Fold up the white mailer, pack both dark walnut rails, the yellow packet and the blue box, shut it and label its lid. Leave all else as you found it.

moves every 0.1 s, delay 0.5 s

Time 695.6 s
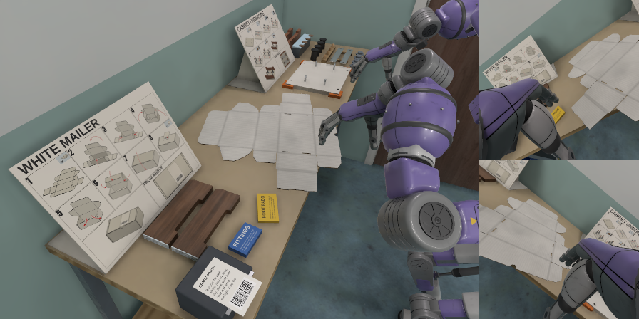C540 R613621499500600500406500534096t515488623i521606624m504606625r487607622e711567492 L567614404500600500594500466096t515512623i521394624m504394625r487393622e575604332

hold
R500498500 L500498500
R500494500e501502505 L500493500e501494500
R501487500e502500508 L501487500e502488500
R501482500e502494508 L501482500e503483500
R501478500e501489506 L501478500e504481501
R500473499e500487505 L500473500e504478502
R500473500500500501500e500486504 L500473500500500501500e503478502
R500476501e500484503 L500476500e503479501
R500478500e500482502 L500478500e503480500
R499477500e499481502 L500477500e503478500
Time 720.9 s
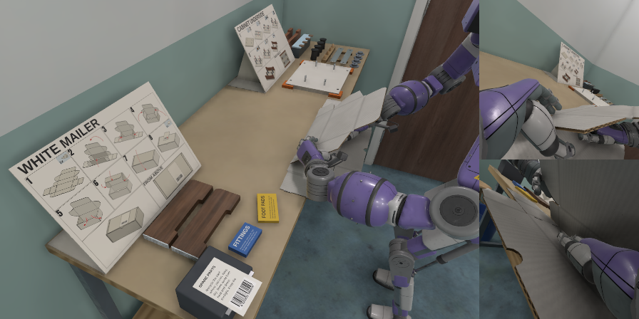C540 R588677476466594493409465479029t555604574i527643596m504653602r482644598e691628522 L566651443562541567567517428063t515492625i521415626m504414625r489409621e607618349

Ri499499501 L495497504498500493500t500492500i500503500
Ri499498502r499496504 L484485509498499487500t500493500r498501500
Ri500499501 L476478513497498483500t500495500i500503500m500504500
L473479514496496483500t500504500i500499500m500502500r500505500
Rr500496503 L474484514495495484500t500507500i500497500m501500500r500504500
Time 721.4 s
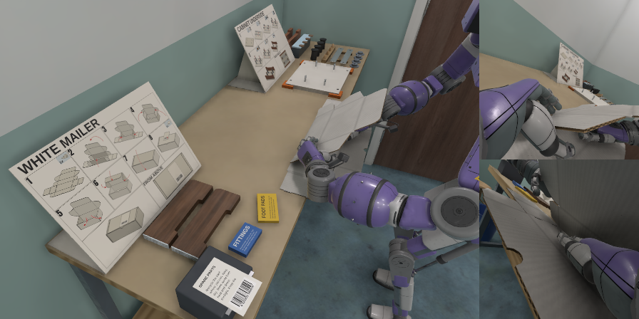C540 R588677476466594493409465479030t555604574i527644596m504654602r482644598e691629522 L566651443562541567567518428063t515492625i521414626m504413626r489409621e607619349

Ri500499501r500497503 L475487514494494485500
L474494514495494487500
L471501514496494490500
Rr500496504 L470507514498494493500
Rr500497504 L469509513498494495500
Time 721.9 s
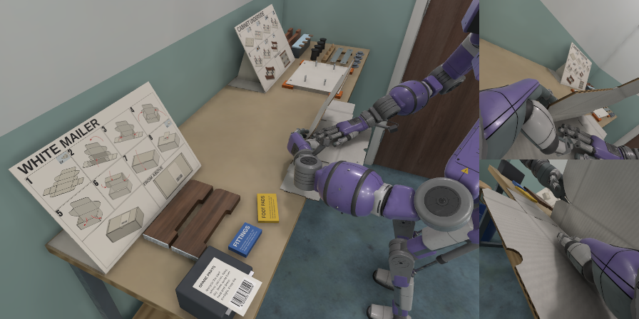C540 R588677476466594493409465479030t555604574i527644597m504653602r482644598e691629522 L557643448567529568571500430056t515487625i521417626m504415626r487412622e600616353

L473508499498496498500e488495514
L477502481497498501500
Rr500497503 L480499467497499504500
Rr499498502 L482498465497500505500
L482498465497501504500
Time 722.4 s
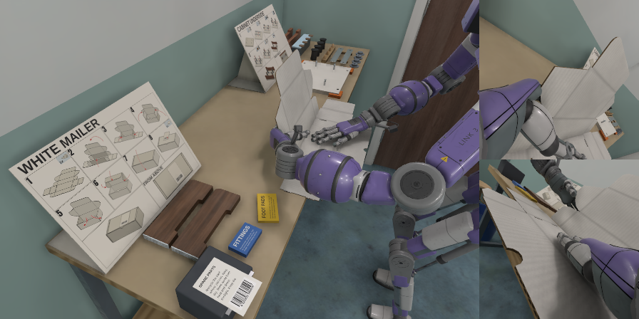C540 R588677476466594493409465479030t555604574i527644596m504654602r482644598e691628522 L545641454566521572575482437062t515492625i521414626m504415626r487414621e591615362

Rm497490510r500497503 L482498465497501504500
L487499476498501503500
L494500489
Ri499498502
hold
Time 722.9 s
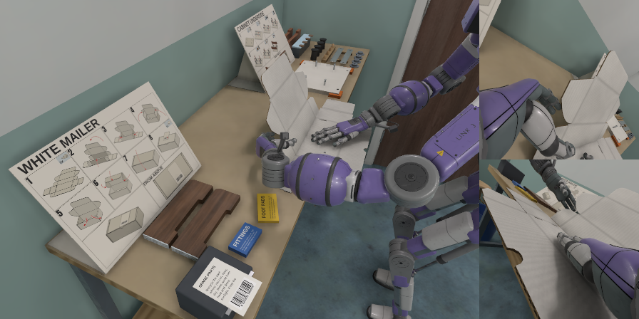C540 R588677476466594493409465479030t555604574i527644596m504654602r482645598e691629522 L532642443562527573578482440062t515492625i521414626m504415626r487414621e587611364

hold
Rr499498502
hold
L499501501
L499502501
hold
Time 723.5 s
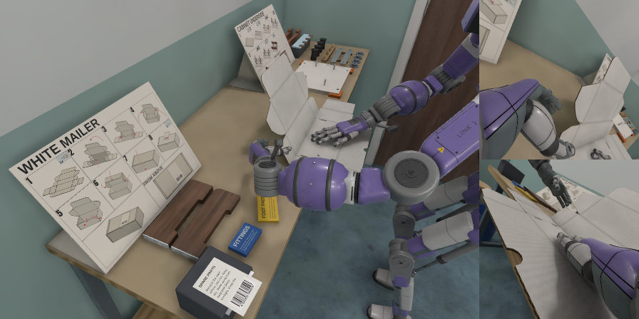C540 R588677476466594493409465479030t555604574i527643597m504654602r482645598e691629522 L528642434562530572578483440062t515492625i521414626m504415626r487414621e585608363

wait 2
Rr500498502 L509498496497505505500t500505500i500496500m500495500r500496500
Ri500499502 L519497492494511510500t500510500i500490500m500490500r500490500
L524496489493514512500t500515500i500485500m500485500r500488500
Rr500498503 L524496490494514512500r500490500
Ri500499501 L524496490493515512500r500494500e504488481
Rm497489511 L524496490493514512500e503486481
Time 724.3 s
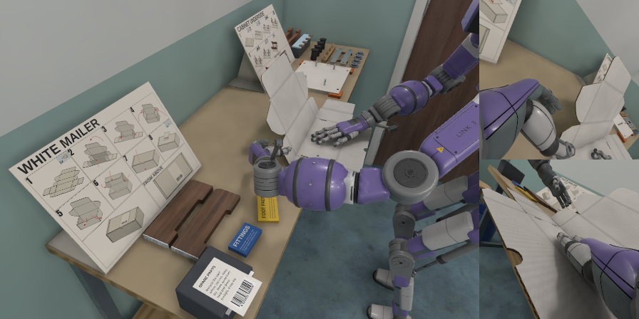C540 R588677476466594493409465479030t555604574i527643597m504654602r482645598e691629522 L528642435562530572578483440062t515492625i521414626m504415626r487414621e585608363

L524496490493514512500
R501506502r500498502 L523496493494514512500r500499500
R503505503r500499501 L517496503495514512500
R505503505 L511495513497514513500
R507501506500500497500i500499501r500498502 L508494518498515514500
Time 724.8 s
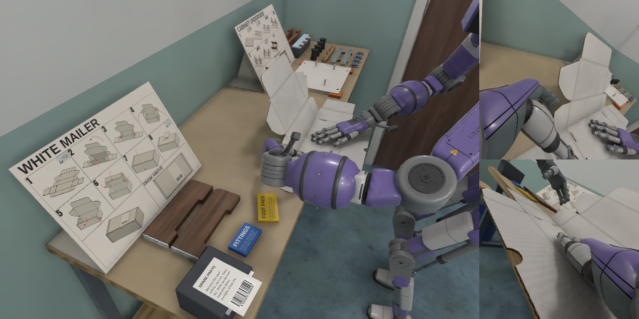C540 R588677476466594492409465479030t555604574i527644597m504654602r482645598e691629522 L539641429568550553566489425094t515507624i521399626m504399626r487400622e587604354

R508500506 L508494518499515513500
R507499504500500498500r500499501 L509495518499514513500
R507499504500500499500i500500499r500501499 L509495518498514513500
R507498504i500501499m499492507 L509495518498514514500
R507498505r500501498 L509495518499514514500
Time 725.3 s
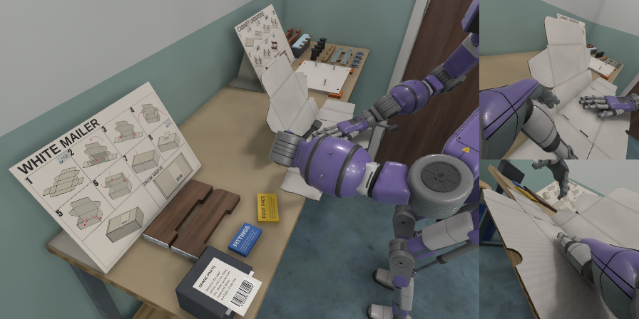C540 R589676476467594493408466479030t555604574i527644597m504653602r483645598e691628523 L549640428565570530547494412094t515508624i521399626m504399626r487398622e588600349

R506497505499499500500m501495505r500501499 L509495517499514514500
R506497504m501495504 L509495518498514514500
R506496503 L509495518498514514500
R507496502500499501500m501500500 L509496518499514513500
R513497497500496502500m501501499 L509503521500514513500
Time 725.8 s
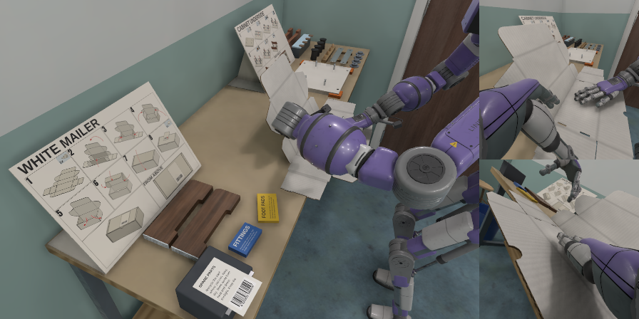C540 R593675478467594492408466478027t555604574i527643597m502649607r483644598e695625525 L553638436552585513524500403094t515508624i521399626m504399626r487398622e584600354

R521499492499494502500m501506494 L509509525502514513500
R526501487499493502500m501508493 L509514527502515512500
R527501486499492503500m501506494 L508515528503515512500
R527500486499492503500m500503496 L508516528503515513500e496506521
R528500486499492503500 L507517527503514512500
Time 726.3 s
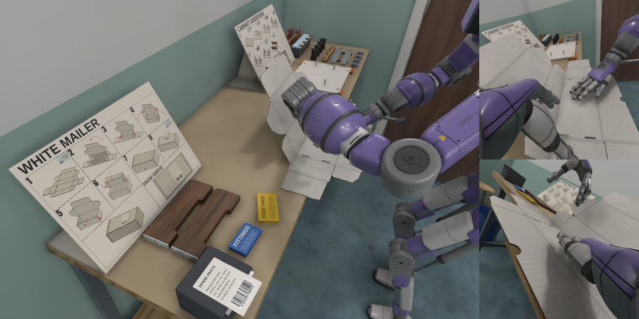C540 R596673480467594491409466477025t555604574i527644597m503644611r482645597e698623528 L557636445531595500499500400094t515508624i521399626m504399626r487398622e580599361

R533502482498490504500 L504520522502510508500
R541504477497488506500 L502525519501505505500
R546505475496487506500 L499528514500502502500
R545505475496488506500 L499527512
R529503484497492504500 L499519507
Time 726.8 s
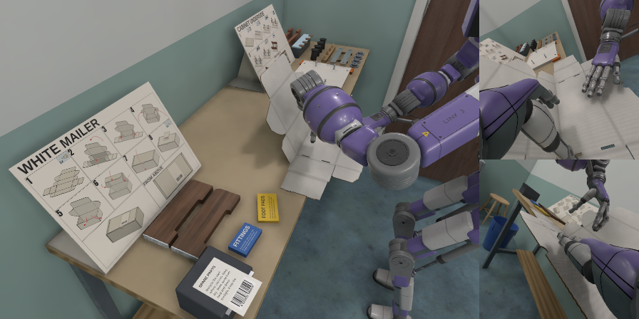C540 R609673474464592486414461466029t555604574i527644597m504652603r482645597e707618530 L560642458508600499472501404094t515508624i521399626m504399626r487398622e578603371

hold
hold
R500501500
hold
hold
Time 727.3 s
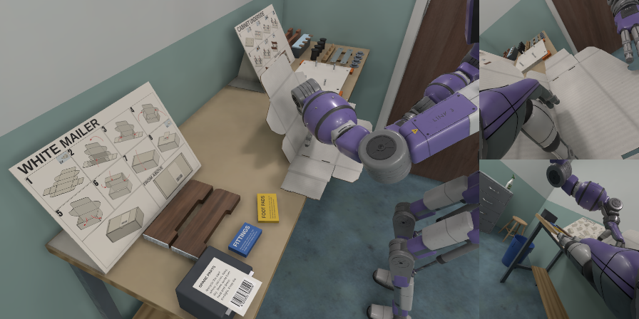C540 R629674463459587474427451453029t555604574i527644597m504653602r482645597e720613527 L561655468500600499463500407094t515508624i521399626m504399626r487398622e579608380

hold
hold
R499500500
R499500501 L500499500
hold
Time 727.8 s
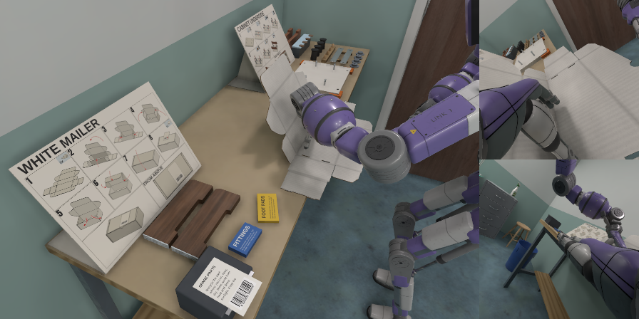C540 R632674461459586471429450451029t555604574i527644597m504653602r482645597e722612526 L561656468500600500463500407094t515508624i521399626m504399626r487398622e579609381

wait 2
R504508503499497501500 L505506500500498500500
R508515507499495502500 L511511501500496500500
R510520509499494502500 L512514501500496500500
R507519507498495502500 L508511501
R502521505498496502500 L504511500499499500500
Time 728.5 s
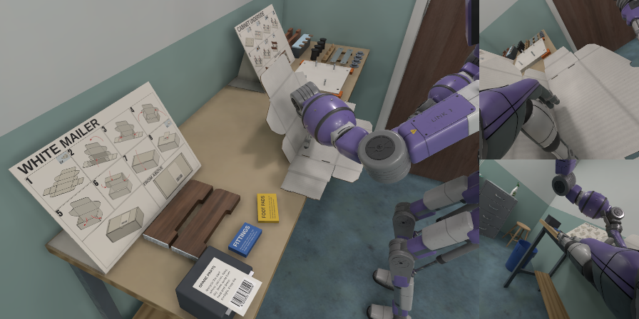C540 R631674461459586471429450451029t555604574i527644597m504653602r482645597e722612527 L561656468500600500463500407094t515508624i521399626m504399626r487398622e579609381

R496520504499497501500 L502509500
R487513506 L500507500
R480504509500499500500 L500507499499500500500m499499500
R476499511 L500506499
R477499512
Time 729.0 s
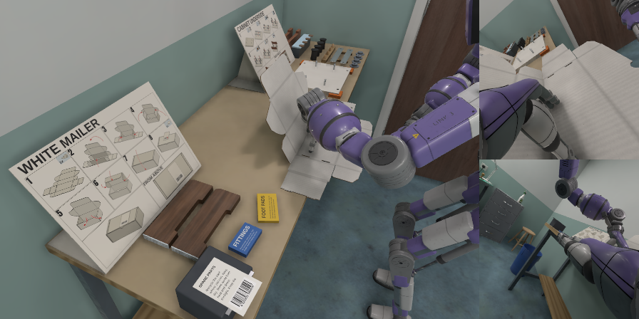C540 R635682464458584466434446447029t555604574i527644597m504653602r482645597e720612528 L565661469500600500467500406094t515508624i521399626m504399626r487398622e582611379

R485499508 Lm498498501
hold
hold
hold
R499485501r499501499
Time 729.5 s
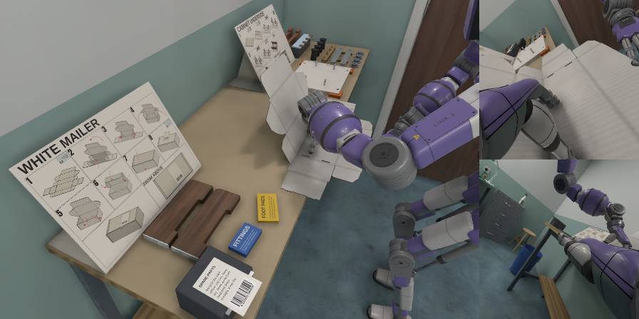C540 R628686467458584465436445446029t555604574i527644597m504653602r482645597e713616529 L565662469500600501467501405094t515508624i521399626m505400624r487398622e582612379

R497470502501500499500 Lm498497502
R493463504502501497500r499501498
R489463506503502495500r499501498
R484465508504503494500
R479468510505504493500 Lt501496501i500499500m500499500
R474473512506505492500 Lt501491502i500502500m501502499
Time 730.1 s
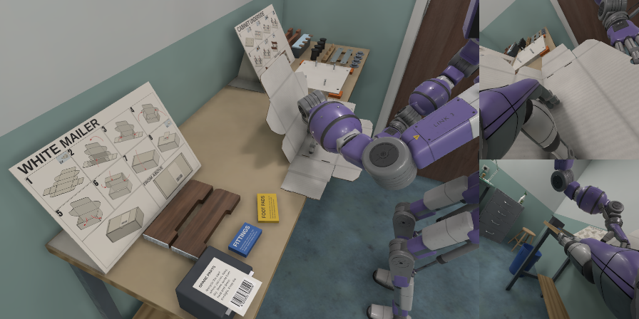C540 R624684469458584465436446446029t555604574i527644597m504653602r483645598e710615532 L565662469500600501467501406094t515508624i521399626m504400625r487398622e582612379

R470477515507505490500 Lt501485503i500505501m501505499
R467484516508506488500r495504495 Lt501482504i501506502m501505500
R463492516509508486500r490505494e451485511 Lt501485503m501503500
R463504516509508486500r487506494e451492505 Lt502488502i502503501m501501500
R467514515507507488500r485507492 Lt502493501
